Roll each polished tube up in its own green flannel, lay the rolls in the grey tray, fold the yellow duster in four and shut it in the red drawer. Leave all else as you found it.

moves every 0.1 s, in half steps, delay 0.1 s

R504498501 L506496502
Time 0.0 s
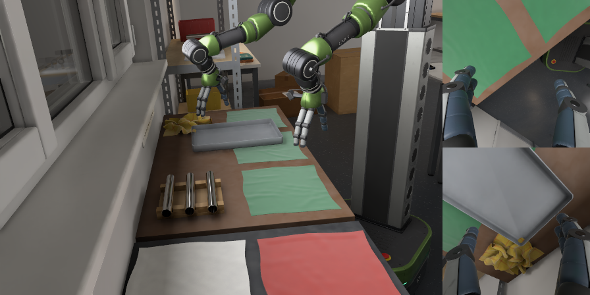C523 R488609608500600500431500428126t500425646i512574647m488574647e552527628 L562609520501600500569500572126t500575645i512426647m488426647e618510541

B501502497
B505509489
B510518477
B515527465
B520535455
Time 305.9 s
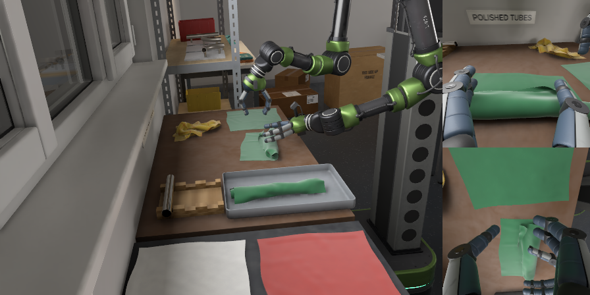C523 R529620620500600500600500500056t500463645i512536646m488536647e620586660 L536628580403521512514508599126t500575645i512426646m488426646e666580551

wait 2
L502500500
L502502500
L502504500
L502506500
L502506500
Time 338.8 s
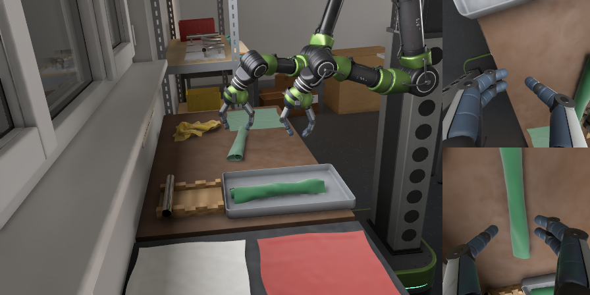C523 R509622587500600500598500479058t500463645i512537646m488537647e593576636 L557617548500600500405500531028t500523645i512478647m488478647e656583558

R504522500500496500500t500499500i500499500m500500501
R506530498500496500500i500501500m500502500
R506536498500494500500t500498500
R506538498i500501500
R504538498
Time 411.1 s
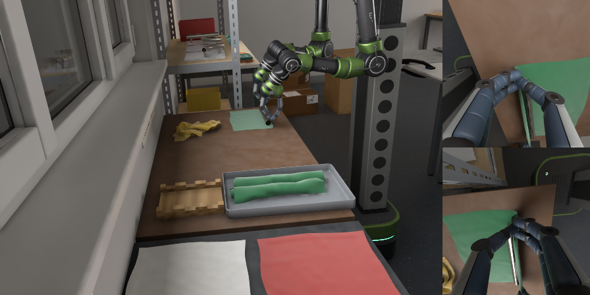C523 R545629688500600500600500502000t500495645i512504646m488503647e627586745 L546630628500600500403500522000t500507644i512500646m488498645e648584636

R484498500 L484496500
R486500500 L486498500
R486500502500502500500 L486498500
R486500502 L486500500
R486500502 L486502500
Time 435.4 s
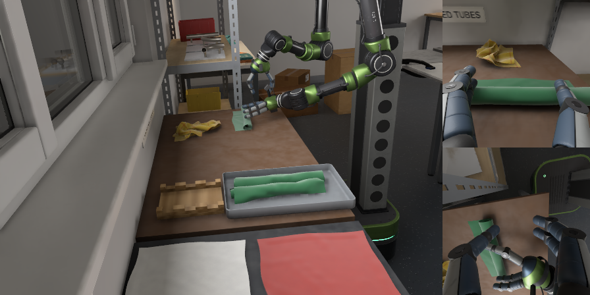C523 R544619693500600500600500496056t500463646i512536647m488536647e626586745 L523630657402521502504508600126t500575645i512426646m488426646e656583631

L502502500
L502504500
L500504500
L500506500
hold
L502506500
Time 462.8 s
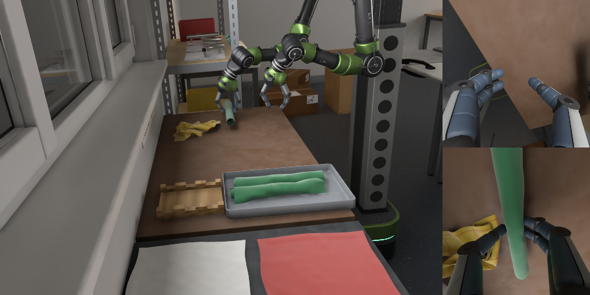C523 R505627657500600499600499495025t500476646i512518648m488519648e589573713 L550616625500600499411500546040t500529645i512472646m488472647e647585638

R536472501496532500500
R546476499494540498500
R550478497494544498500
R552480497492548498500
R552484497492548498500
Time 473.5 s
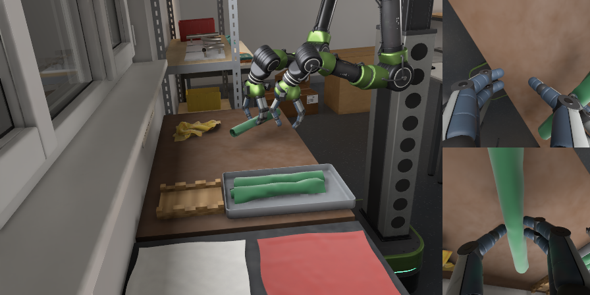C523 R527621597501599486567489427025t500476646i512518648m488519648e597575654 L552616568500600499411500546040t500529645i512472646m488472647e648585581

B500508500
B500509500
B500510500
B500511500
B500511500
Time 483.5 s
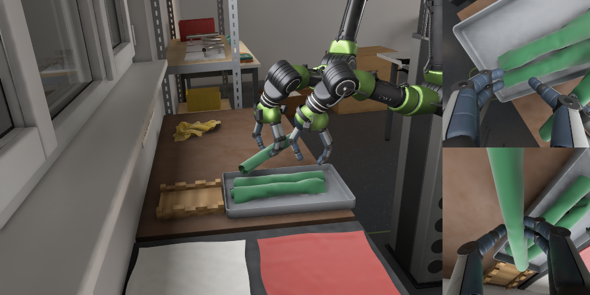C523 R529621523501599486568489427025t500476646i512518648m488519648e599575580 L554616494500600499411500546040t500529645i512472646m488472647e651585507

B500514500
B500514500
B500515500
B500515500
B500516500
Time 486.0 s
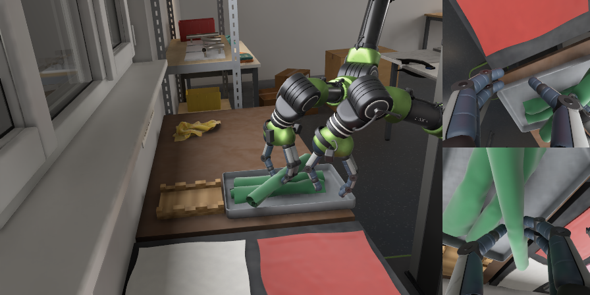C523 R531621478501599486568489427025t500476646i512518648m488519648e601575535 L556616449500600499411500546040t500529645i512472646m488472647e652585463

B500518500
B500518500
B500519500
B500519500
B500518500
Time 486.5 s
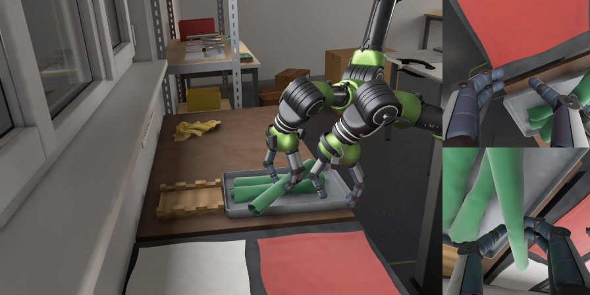C523 R531621469501599486568489427025t500476646i512518648m488519648e601575526 L556616440500600499411500546040t500529645i512472646m488472647e653585453

B500518500
B501518500
B501518500
B500518500
B500518500
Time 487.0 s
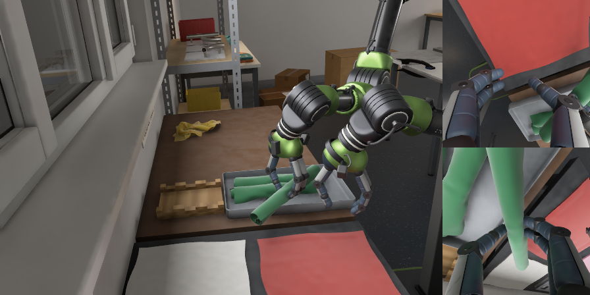C523 R531621459501599486568489427025t500476646i512518648m488519648e601575516 L556616430500600499411500546040t500529645i512472646m488472647e653585443

B500517500
B500517500
B500517500
B500517500
B500516501
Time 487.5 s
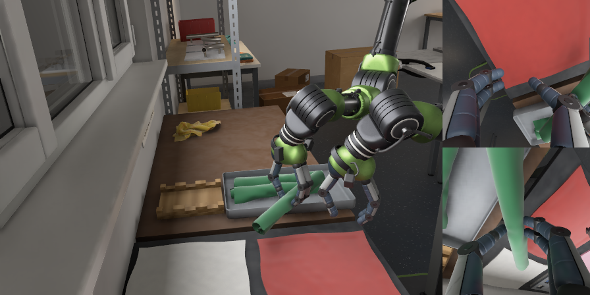C523 R532621450501599486568489427025t500476646i512518648m488519648e601575507 L557616421500600499411500546040t500529645i512472646m488472647e653585434

B500516501
B500516500
B500516500
B500515500
B500515500
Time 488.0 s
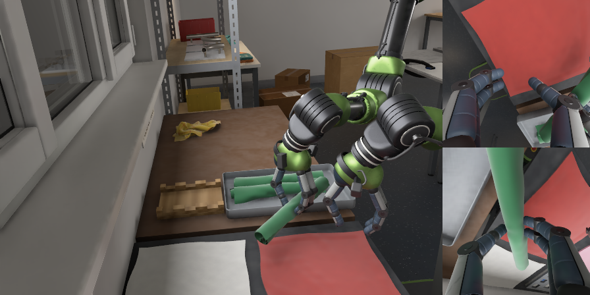C523 R532621441501599486568489427025t500476646i512518648m488519648e602575499 L557616412500600499411500545040t500529645i512472646m488472647e653585426

B500515500
B500515500
B500514500
B500513500
B500513500
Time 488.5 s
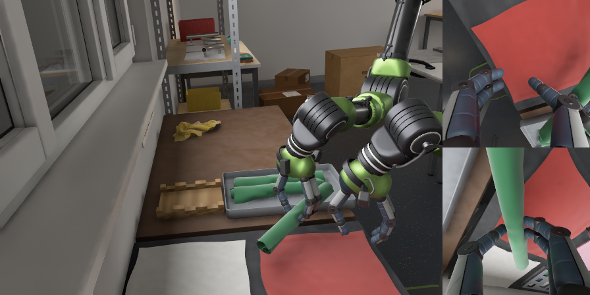C523 R532621434501599486568489427025t500476646i512518648m488519648e602575491 L558616404500600499411500545040t500529645i512472646m488472647e654585418

B500513500
B500512500
B500512500
B500512500
B500511500
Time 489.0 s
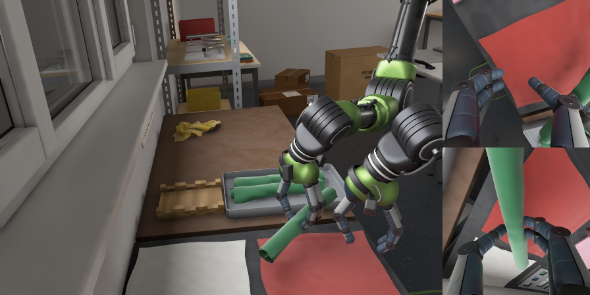C523 R533621427501599486568489427025t500476646i512518648m488519648e602575485 L558616398500600499411500545040t500529645i512472646m488472647e654585412

B500510500
B500510500
B500510500
B500509500
B500508500
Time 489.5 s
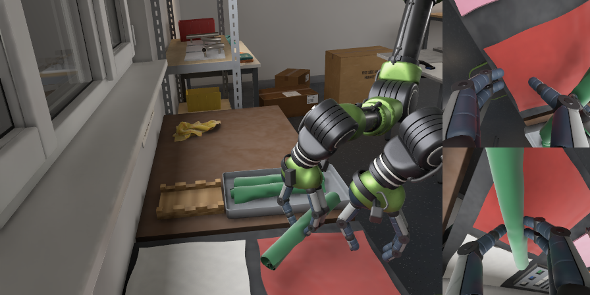C523 R533621422501599486568489427025t500476646i512518648m488519648e602575479 L558616393500600499411500545040t500529645i512472646m488472647e654585407

B500508500
B500508500
B500507500
B500506500
B500506500
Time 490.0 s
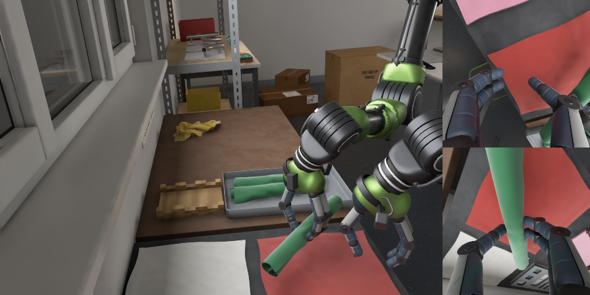C523 R533621418501599486568489427025t500476646i512518648m488519648e603575476 L558616389500600499411500545040t500529645i512472646m488472647e654585403

B500506500
B500505500
B500504500
B500504500
hold
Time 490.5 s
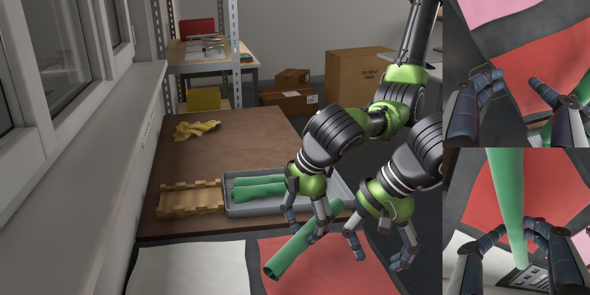C523 R533621415501599486568489427025t500476646i512518648m488519648e603575473 L558616386500600499411500545040t500529645i512472646m488472647e654585400

B500502500
B500502501
hold
B500501500
hold
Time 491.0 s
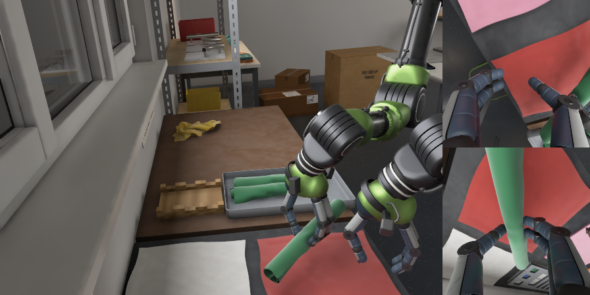C523 R533621414501599486568489427025t500476646i512518648m488519648e603575472 L558616385500600499411500545040t500529645i512472646m488472647e654585399

hold
hold
hold
hold
hold
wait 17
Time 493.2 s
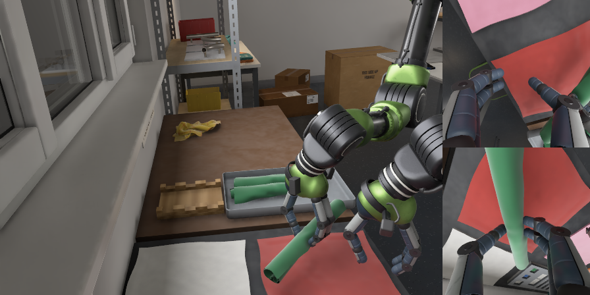C523 R533621414501599486568489427025t500476646i512518648m488519648e603575472 L558616385500600499411500545040t500529645i512472646m488472647e654585399

hold
hold
hold
hold
hold
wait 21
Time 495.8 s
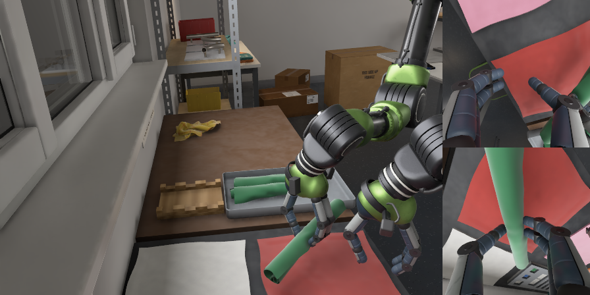C523 R533621414501599486568489427025t500476646i512518648m488519648e603575472 L558616385500600499411500545040t500529645i512472646m488472647e654585399

hold
hold
hold
hold
hold
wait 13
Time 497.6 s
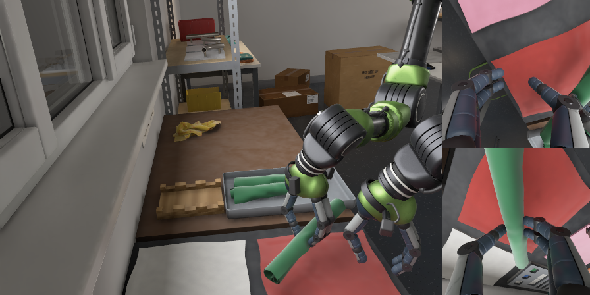C523 R533621414501599486568489427025t500476646i512518648m488519648e603575472 L558616385500600499411500545040t500529645i512472646m488472647e654585399

hold
hold
hold
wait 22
R502498512500504500500
R503498524500508500500
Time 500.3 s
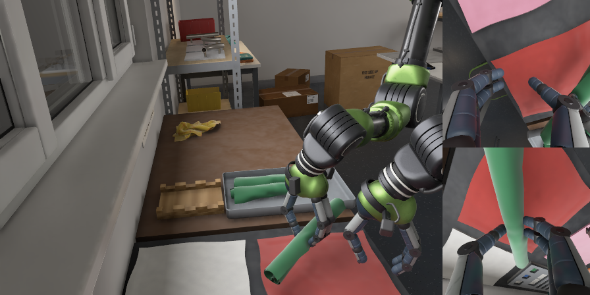C523 R533621414501599486568489427025t500476646i512518648m488519648e603575472 L558616385500600499411500545040t500529645i512472646m488472647e654585399

R504498546500514498500
R504498566498520496500
R505498588498528496500
R504498604498534494500
R506498614498536494500
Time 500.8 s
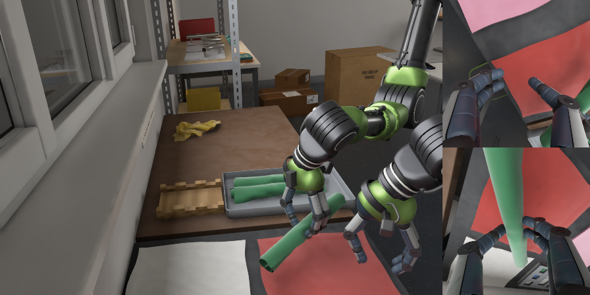C523 R533621424501599485559488420025t500476646i512518648m488519648e605578479 L558616385500600499411500545040t500529645i512472646m488472647e654585399

R506498618498538494500
R508498618498538494500
R508498620500540494500
R508498620500540494500
R506498620500540494500
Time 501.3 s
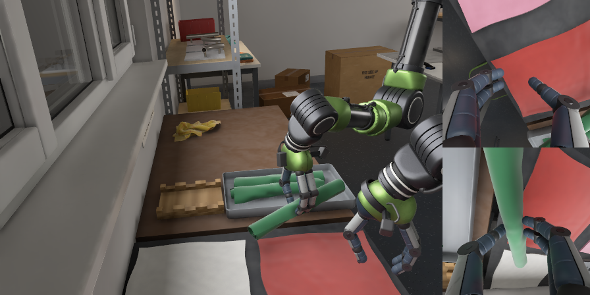C523 R534621449501599484533484407025t500476646i512518648m488519648e610582489 L558616385500600499411500545040t500529645i512472646m488472647e654585399

R506500618500538494500
R504502614498536494500
R503502584498526496500
hold
R503500520
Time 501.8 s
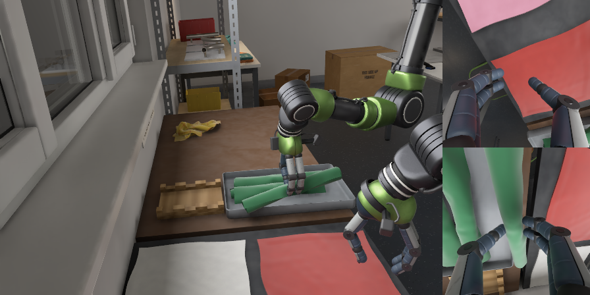C523 R535622468501598482512482402025t500476646i512518648m488519648e613584496 L558616385500600499411500545040t500529645i512472646m488472647e654585399

hold
hold
R502498502
hold
hold
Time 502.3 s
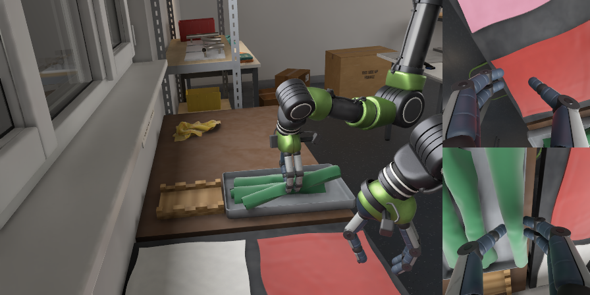C523 R535622469501598482512483402025t500476646i512518648m488519648e613584496 L558616385500600499411500545040t500529645i512472646m488472647e654585399

hold
hold
hold
hold
hold
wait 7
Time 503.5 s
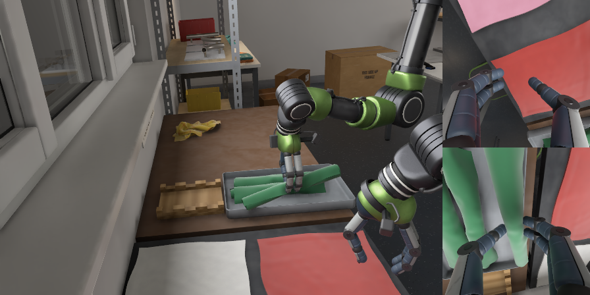C523 R535622469501598483512483402025t500476646i512518648m488519648e613584496 L558616385500600499411500545040t500529645i512472646m488472647e654585399

hold
hold
hold
hold
hold
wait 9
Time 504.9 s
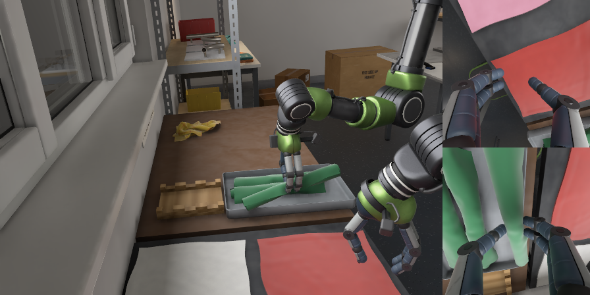C523 R535622469501598483512483402025t500476646i512518648m488519648e613584496 L558616385500600499411500545040t500529645i512472646m488472647e654585399

hold
hold
hold
hold
hold
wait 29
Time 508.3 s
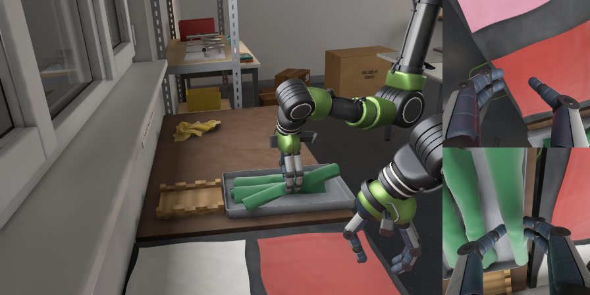C523 R535622469501598483512483402025t500476646i512518648m488519648e613584496 L558616385500600499411500545040t500529645i512472646m488472647e654585399

hold
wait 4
R502500504
R502504508
R501510516500502502500
R501516522
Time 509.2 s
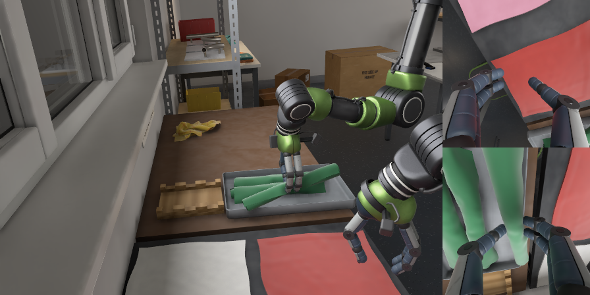C523 R535623470501598482512483402025t500476646i512518648m488519648e613584496 L558616385500600499411500545040t500529645i512472646m488472647e654585399

R501522528502504500500
R501526530502504500500
R501528528502506500500
R501528524504508500500
R501524516504510500500
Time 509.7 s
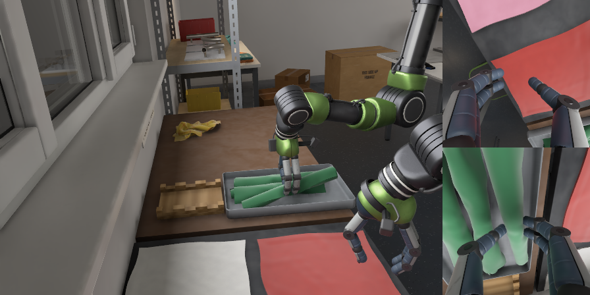C523 R535628475500599484508484402025t500476646i512518648m488519648e615585498 L558616385500600499411500545040t500529645i512472646m488472647e654585399

R502522510506510498500
R504520504506510498500
R504518502506508498500
R504516498506508500500
R502514496
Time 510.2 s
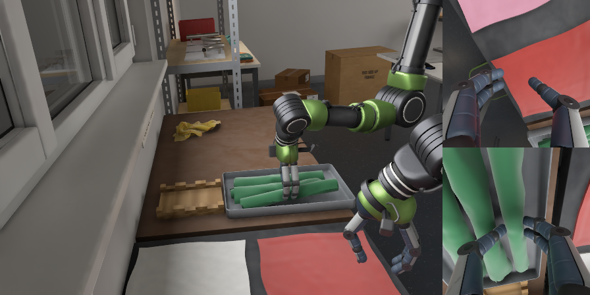C523 R535632476500599487502487401025t500476646i512518648m488519648e615584498 L558616385500600499411500545040t500529645i512472646m488472647e654585399

R502512494504504500500
R502510494
R502506496502502500500
R502502498502502500500
R502500498
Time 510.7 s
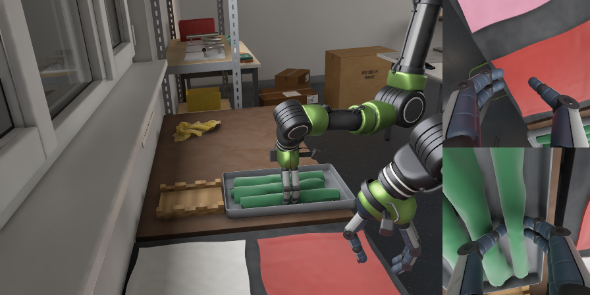C523 R535635475500599489500489401025t500476646i512518648m488519648e614584497 L558616385500600499411500545040t500529645i512472646m488472647e654585399

hold
hold
hold
hold
hold
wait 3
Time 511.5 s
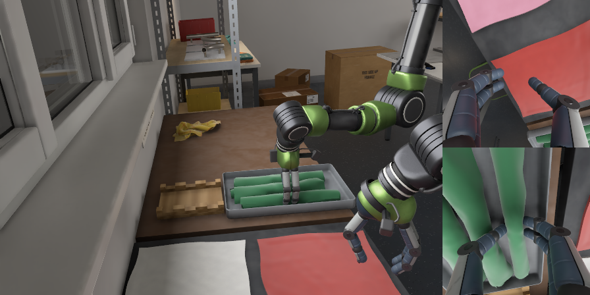C523 R535635475500599490500490401025t500476646i512518648m488519648e614584497 L558616385500600499411500545040t500529645i512472646m488472647e654585399

hold
hold
hold
hold
hold
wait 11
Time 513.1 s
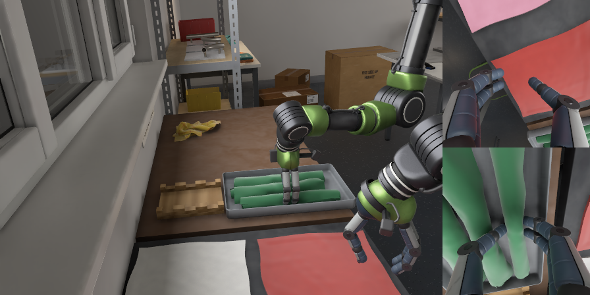C523 R535635475500599490500490401025t500476646i512518648m488519648e614584497 L558616385500600499411500545040t500529645i512472646m488472647e654585399

hold
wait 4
R502500502t500517494m500485494
Rt500513496i500491496m500490496
Rt500503498i500501498m500500498
R502498500t500497499i500508499m500507499
